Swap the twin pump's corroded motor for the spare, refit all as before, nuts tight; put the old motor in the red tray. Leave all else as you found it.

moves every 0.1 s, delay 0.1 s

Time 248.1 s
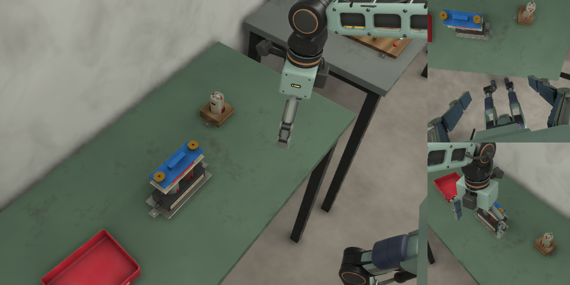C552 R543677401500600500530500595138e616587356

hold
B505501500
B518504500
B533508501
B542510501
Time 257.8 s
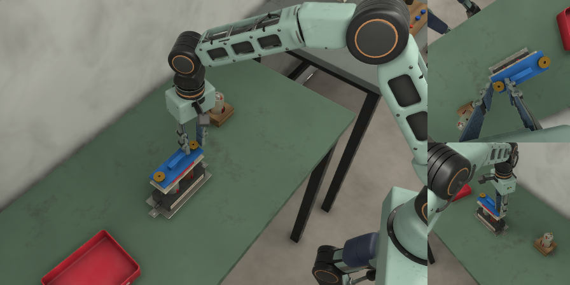C552 R489710412500600500414500449033e567607389

R500500500500559499500
R500500500500559499500
R500500500501558500500
R500500500501559500500
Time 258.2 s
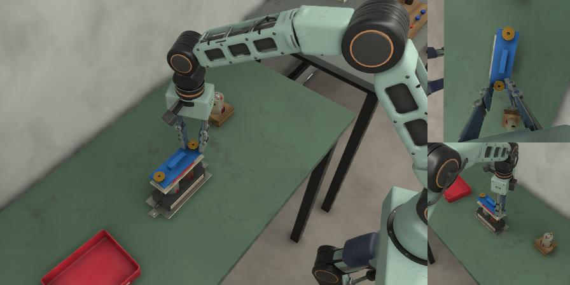C552 R489710412500600499406500535033e565606383

R500499500500559500500
R500500500500559500500
R500500500500559500500
R500500500500559500500
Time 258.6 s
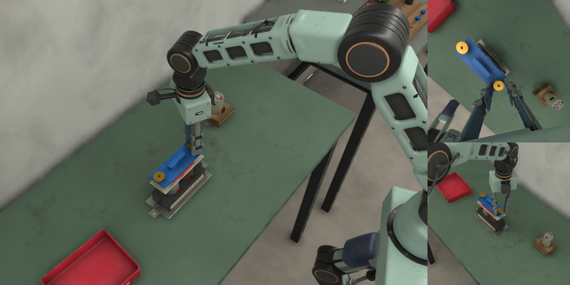C552 R489710412500600500469500595033e563605377

R500500500500559500500
R500500500500559500500
R500500500500559500500
R500500500500558500500
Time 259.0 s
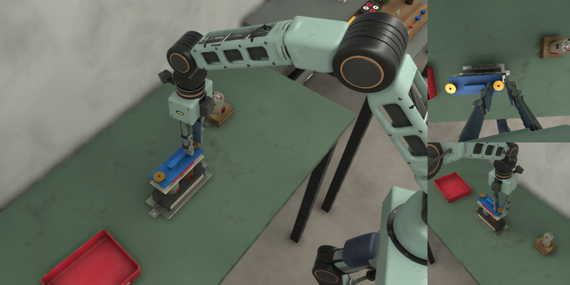C552 R489710412500600500556500583033e560606372

R500500500500558500500
R500500500500559500500
R500500500500559500500
R500500500500560500500
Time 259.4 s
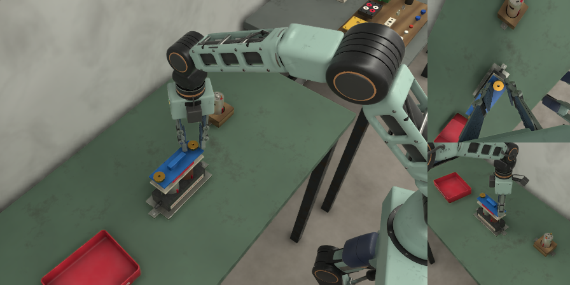C552 R489710412500600500600500510033e557607367

R500500500500559500500e490506484
R500500500500560500500
R499499500500558500500
R500500500500559500500
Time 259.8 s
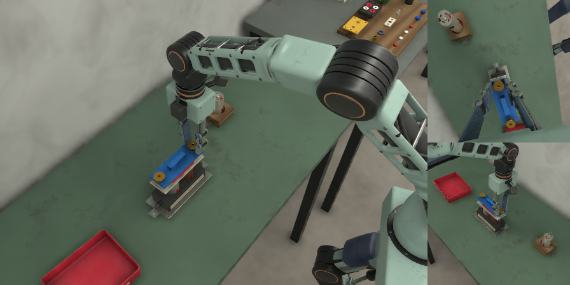C552 R489710412500600500569500428033e553609360

R500500500500559500500
R500500500500555500485
R500500500500535500500
hold
